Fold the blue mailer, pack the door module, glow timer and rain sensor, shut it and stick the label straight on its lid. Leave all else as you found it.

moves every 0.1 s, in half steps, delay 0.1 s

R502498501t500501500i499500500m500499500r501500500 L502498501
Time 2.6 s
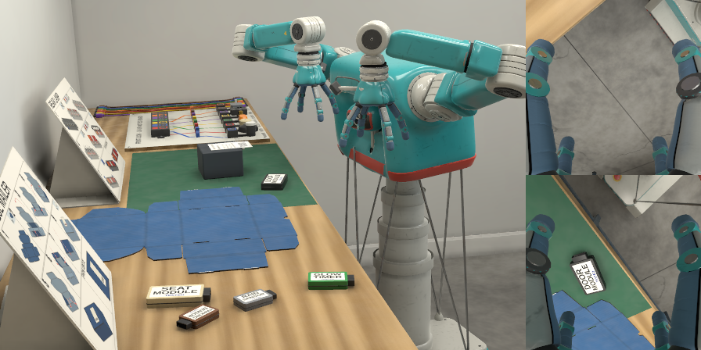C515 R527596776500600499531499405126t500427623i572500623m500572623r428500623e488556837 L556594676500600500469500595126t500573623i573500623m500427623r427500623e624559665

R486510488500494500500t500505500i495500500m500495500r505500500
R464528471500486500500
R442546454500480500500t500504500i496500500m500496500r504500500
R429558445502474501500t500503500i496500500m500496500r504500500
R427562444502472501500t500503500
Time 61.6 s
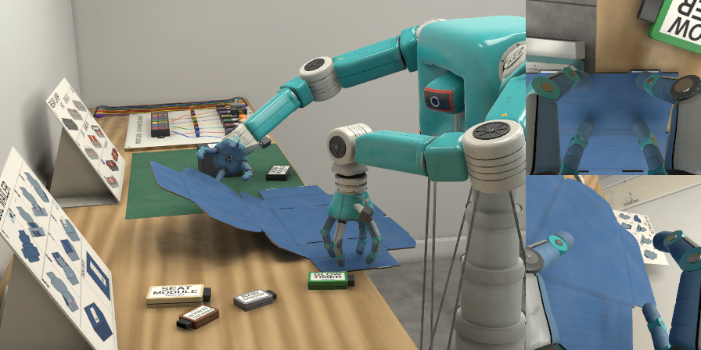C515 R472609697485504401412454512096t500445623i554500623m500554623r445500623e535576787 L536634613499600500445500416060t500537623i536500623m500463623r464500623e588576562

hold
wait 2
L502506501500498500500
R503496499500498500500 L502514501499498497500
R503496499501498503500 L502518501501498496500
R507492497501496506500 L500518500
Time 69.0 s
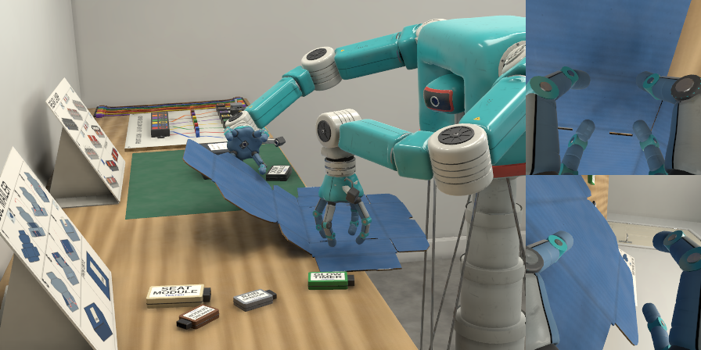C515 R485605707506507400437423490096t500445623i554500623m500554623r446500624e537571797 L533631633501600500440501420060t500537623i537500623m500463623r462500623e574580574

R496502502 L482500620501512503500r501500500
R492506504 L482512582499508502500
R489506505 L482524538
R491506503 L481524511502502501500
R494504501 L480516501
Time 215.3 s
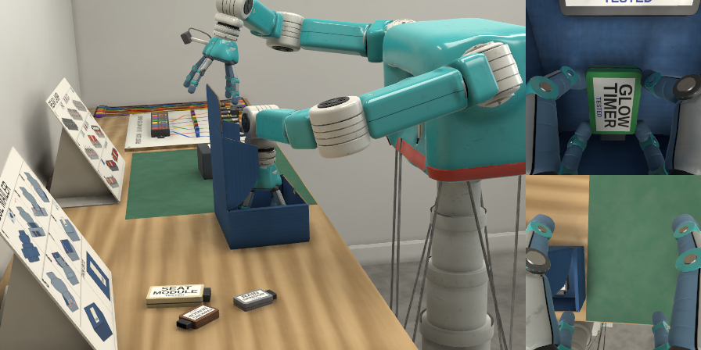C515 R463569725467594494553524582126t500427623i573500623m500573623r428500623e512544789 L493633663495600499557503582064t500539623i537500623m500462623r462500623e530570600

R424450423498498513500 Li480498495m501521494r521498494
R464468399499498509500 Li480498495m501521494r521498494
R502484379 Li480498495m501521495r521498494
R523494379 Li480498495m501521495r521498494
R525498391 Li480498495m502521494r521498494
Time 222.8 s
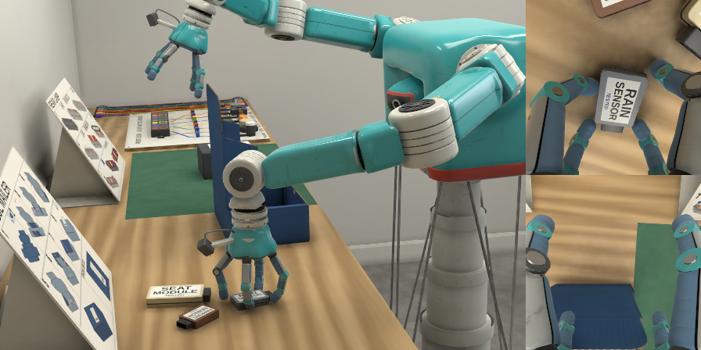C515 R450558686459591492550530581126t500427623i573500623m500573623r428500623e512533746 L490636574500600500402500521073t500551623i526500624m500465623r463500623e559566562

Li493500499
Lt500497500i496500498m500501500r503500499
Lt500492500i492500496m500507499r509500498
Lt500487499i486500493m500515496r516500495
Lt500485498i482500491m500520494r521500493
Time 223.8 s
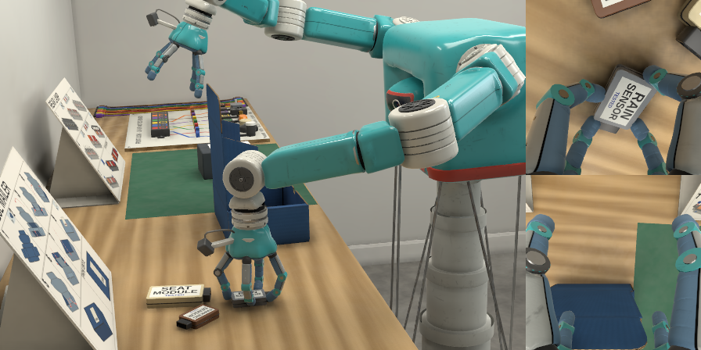C515 R450558686459591492550530581126t500427623i573500623m500573623r428500623e512533746 L490637574500600500402500521060t500544623i521500622m500471622r466500622e559566562

Li518500500m500486500r489500500
Lm500494500r495500500
Lm500499500
hold
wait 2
L502492501
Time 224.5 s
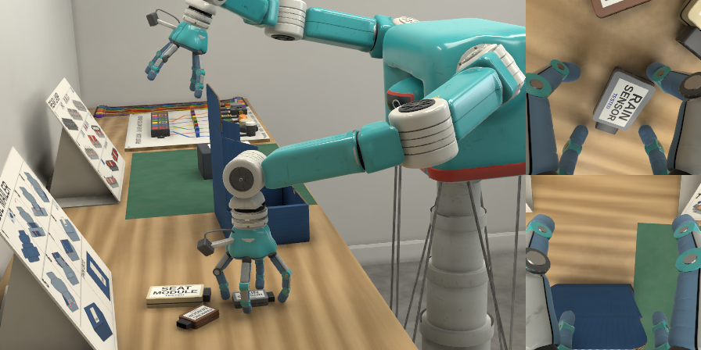C515 R450558686459591492550530581126t500427623i573500623m500573623r428500623e512533746 L490636575500600500402500521083t500548623i548500623m500452623r452500623e559566562

L502488501
L500486500500502500500
L500486500500508500500
L499488502500518500500
L497492505500526500500
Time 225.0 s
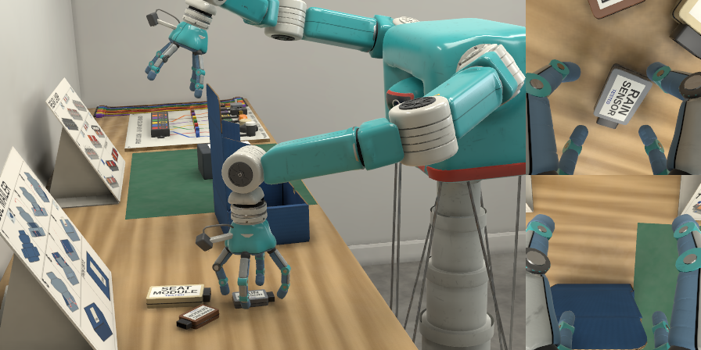C515 R450558686459591492550530581126t500427623i573500623m500573623r428500623e512533746 L490634575501600500403500526083t500548623i548500623m500452623r452500623e559565562

L495496504500530500500
L495496504500532500500
L495496504500534500500
L495496504500530500500
L498496503500518500500
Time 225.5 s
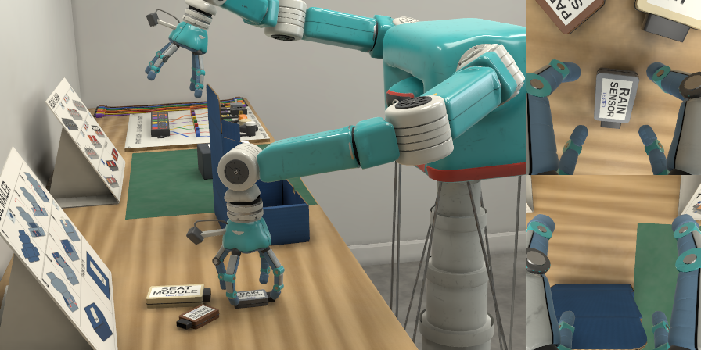C515 R450558686459591492550530581126t500427623i573500623m500573623r428500623e512533746 L488634576501600500415501552083t500548623i548500623m500452623r452500623e558564563

L501496503500508500500
L502498501500504500500
hold
hold
L506504499499502502500t500498500i498500500m500502500r502500500
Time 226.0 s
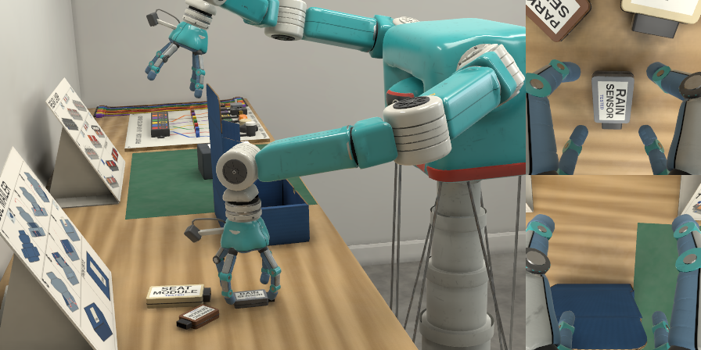C515 R450558686459591492550530581126t500427623i573500623m500573623r428500623e512533746 L488634576501600500418501558083t500548623i548500623m500452623r452500623e557565563

L507512500t500495500i495500500m500505500r505500500
L506514499500504500500t500495500m500505500
L503514499t500495500i495500500m500505500r505500500
L503510499t500495500i495500500m500505500r505500500
Lt500495500i495500500m500505500r505500500
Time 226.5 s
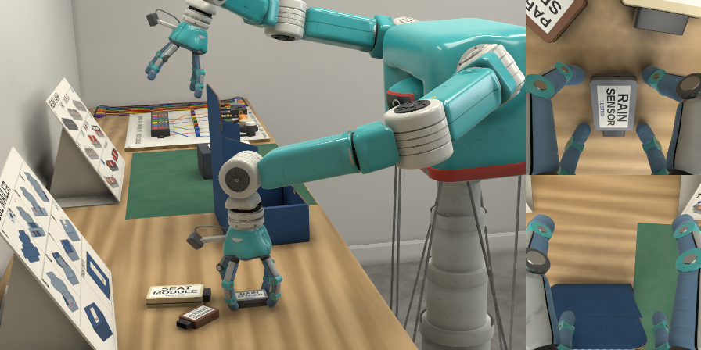C515 R450558686459591492550530581126t500427623i573500623m500573623r428500623e512533746 L488637576501600500420500560072t500543623i543500623m500457623r457500623e558566563

L503500499t500495500i495500500m500505500r505500500
Lt500495500i495500500m500505500r505500500
Lt500495500i495500500m500505500r505500500
Lt500495500i495500500m500505500r505500500
Lt500498500i495500500m500505500r505500500
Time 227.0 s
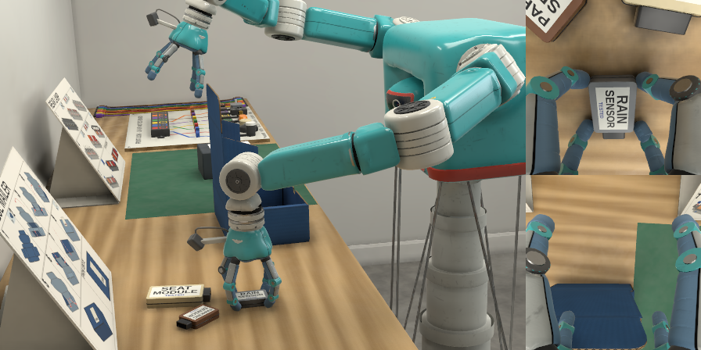C515 R450558686459591492550530581126t500427623i573500623m500573623r428500623e512533746 L489638576501600500420500560059t500535623i537500623m500464623r461500623e558566563

Lt500501500i500500499m500505500r505500500
Lm500499500r502500500
Lt500494498i492500498m500507498r508500498
Lt500487497i483500496m500514496r515500496
Lt500484496i477500494m500522493r522500494
Lr521500494
L502498501
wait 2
L502484501
L502466501
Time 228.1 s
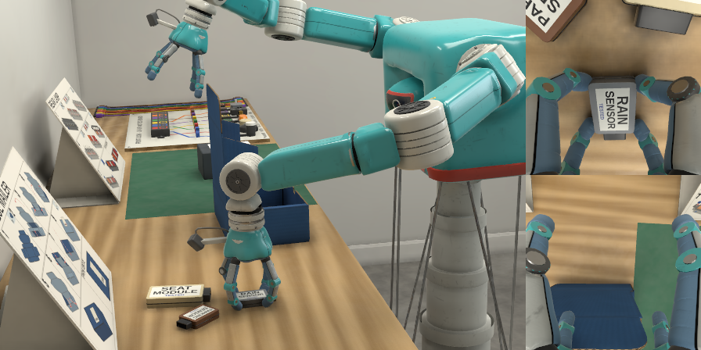C515 R450558686459591492550530581126t500427623i573500623m500573623r428500623e512533746 L489638576501600500420500560052t500533623i535500623m500467623r465500623e558566563

L500440500
L503424502502498501500
L512420518502484501500
L523428537500464500500
L540448566500438500500
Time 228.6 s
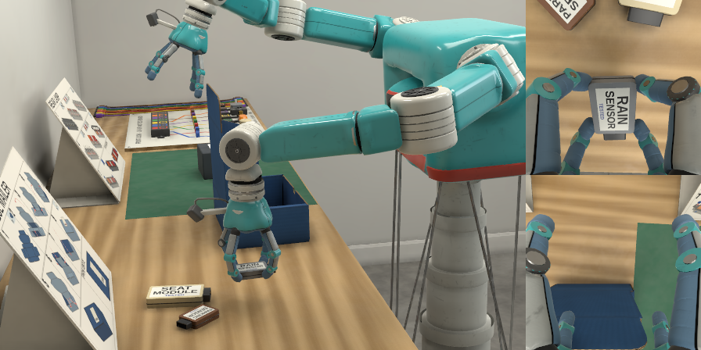C515 R450558686459591492550530581126t500427623i573500623m500573623r428500623e512533746 L490623577500600501417500556052t500533623i535500623m500467623r465500623e560559561

L552466588500418500500e517476489
L558474597500408500500
L558474597500406500500
L558476597503406499500
L558476597503406499500
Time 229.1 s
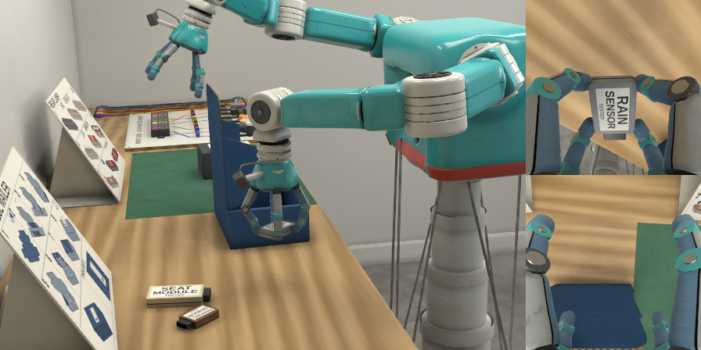C515 R450558686459591492550530581126t500427623i573500623m500573623r428500623e512533746 L504613602500600500402500479052t500533623i534500623m500467623r465500623e563553559

L556476600501408498500
L551476604501412498500
L533480613500434500500
L510486622500464500500i479499493m500519494r519499495e418510568
L491490629503486499500i479499493r519499495e411510587
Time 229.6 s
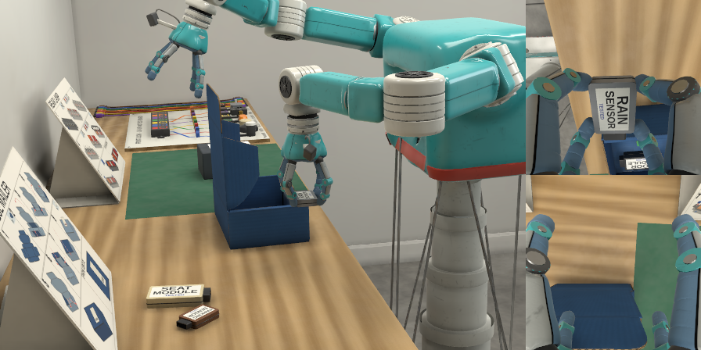C515 R450558686459591492550530581126t500427623i573500623m500573623r428500623e512533746 L516608627500600500438500422052t500533623i534500623m500467623r465500623e554554565

L484490631i479499493r519499495e415506595
L484492631i479499493r520499495e421506608
L481490632i479499493r520499494e432502613
L472498621i479499493r520499494e446508613
L456506605501500503500i479499493r519499494e460508603
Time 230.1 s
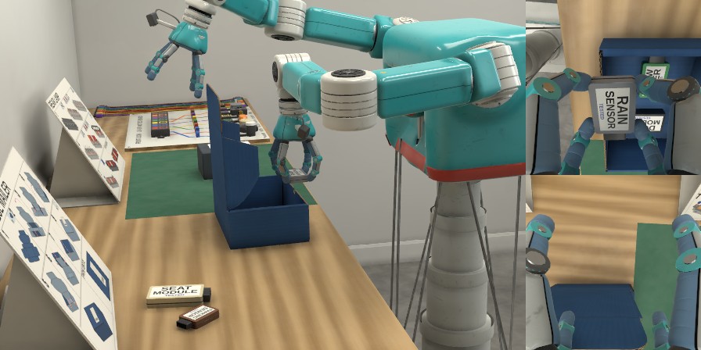C515 R450558686459591492550530581126t500427623i573500623m500573623r428500623e512533746 L512606662500600500443500418052t500533623i534500623m500467623r465500623e532556592

L439512587499500504500i479499493r519499494
L427518574500500507500i479498493r519498494
L431528560500500507500i479498493r519498494
L445540543498500506500i479498493r519498494
L463554523499500504500i479498493r519498494
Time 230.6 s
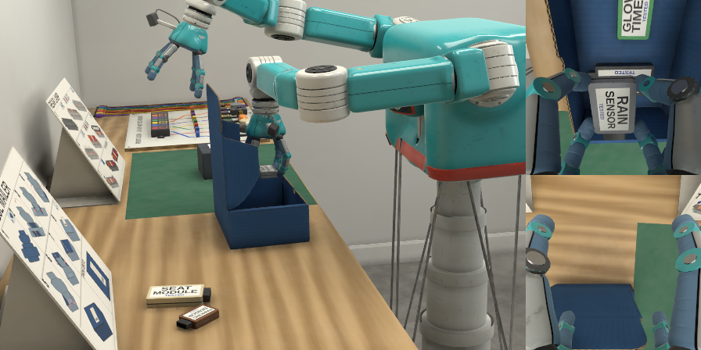C515 R450558686459591492550530581126t500427623i573500623m500573623r428500623e512533746 L496611685497600499443498418052t500533623i534500623m500467623r465500623e524558618

L478566507i479498493r519498494
L488566499i479498493r519498494
L492556497i479498493r519498494
L497540498i479498493r519498494
L498526499i479498493r519498494
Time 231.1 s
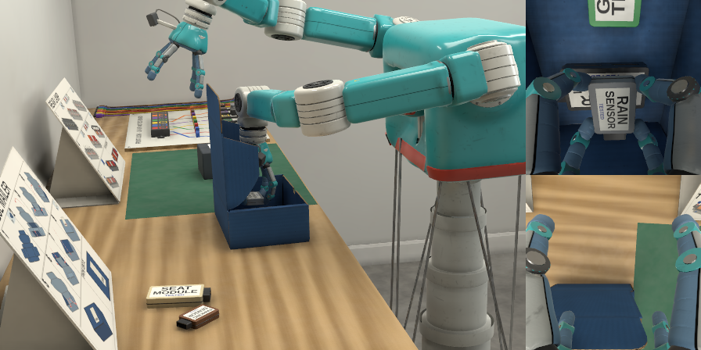C515 R450558686459591492550530581126t500427623i573500623m500573623r428500623e512533746 L489629688496600499443497418052t500533623i534500623m500467623r465500623e525567624

L502512501i479498493r519498494
L503502499i479498493r519498495
Li479498493r519498495
Li479498493r519498494
Lt500488496i481498494m500517495r518498495
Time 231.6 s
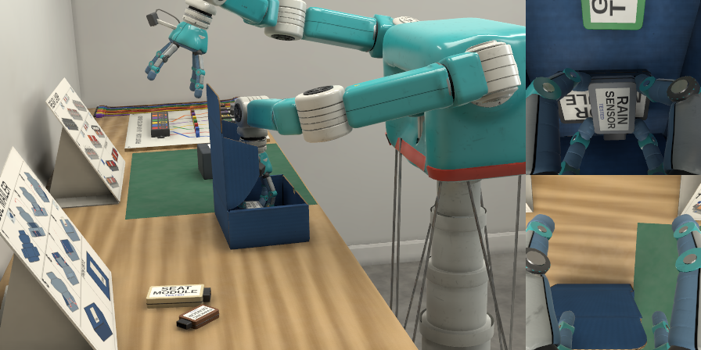C515 R450558686459591492550530581126t500427623i573500623m500573623r428500623e512533746 L489632688495600499443497418052t500533623i534500623m500467623r465500623e525568624

L502500501t500495499i491499498m500508498r508499498
L502504501t500501500i501500500m500499500r499500500
Lt500502500i502500500m500498500r498500500
Lt500503500i503500500m500497500r498500500
L503498499t500503500i504500500m500496500r497500500
L503492499t500510500i511500500m500489500r491500500
